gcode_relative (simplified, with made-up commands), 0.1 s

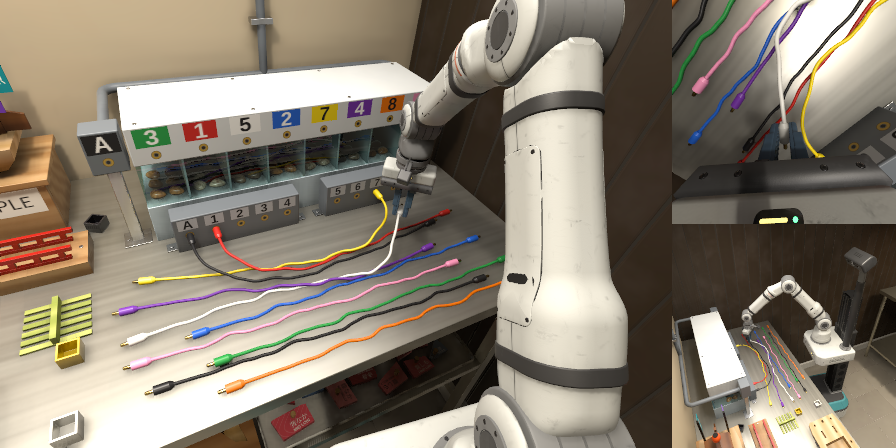R 606 -115 72, 0 0 -100, 52 85 0, 13. Base. Camera -1 259 615, 71 -25 -65, -28 -96 7

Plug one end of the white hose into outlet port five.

G91 G1 X4.7 Y16.9 Z-0.5 A0.2 B-0.1 C6.3 S0.3
